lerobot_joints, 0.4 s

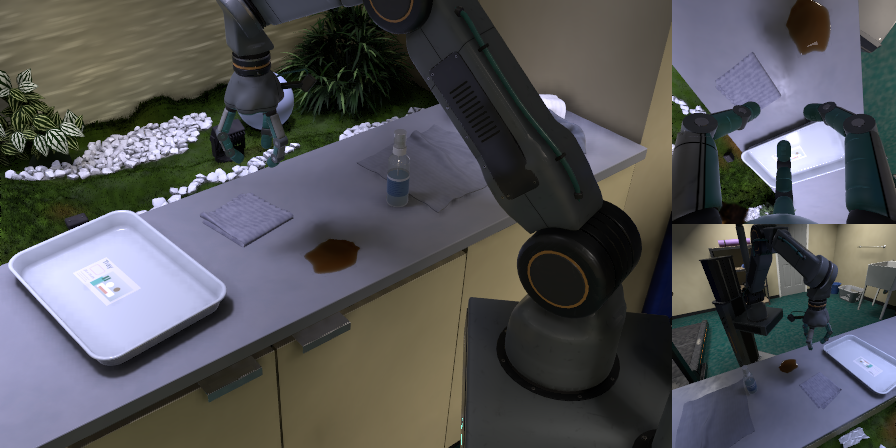R joints 32 38 77 -22 78 -138, 545 -298 201, -1 1 -100, 10 99 1, 53, tips 0 -38 146, 29 16 146, -29 16 146. Torso joints 450. Camera 240 803 865, 13 -80 -58, -99 -15 -1
{"j1.pos": 31.7, "j2.pos": 38.1, "j3.pos": 76.7, "j4.pos": -21.7, "j5.pos": 77.6, "j6.pos": -137.8, "grip.pos": 38, "thumb_x.pos": 0.0, "thumb_y.pos": -37.9, "thumb_z.pos": 146.2, "index_x.pos": 28.6, "index_y.pos": 16.4, "index_z.pos": 145.9, "middle_x.pos": -28.7, "middle_y.pos": 16.4, "middle_z.pos": 145.9, "t1.pos": 450.0}

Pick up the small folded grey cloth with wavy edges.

{"j1.pos": 36.1, "j2.pos": 53.6, "j3.pos": 56.8, "j4.pos": -23.8, "j5.pos": 82.5, "j6.pos": -143.4, "grip.pos": 42, "thumb_x.pos": 0.0, "thumb_y.pos": -38.2, "thumb_z.pos": 146.2, "index_x.pos": 32.8, "index_y.pos": 19.1, "index_z.pos": 146.6, "middle_x.pos": -32.8, "middle_y.pos": 19.1, "middle_z.pos": 146.6, "t1.pos": 450.0}
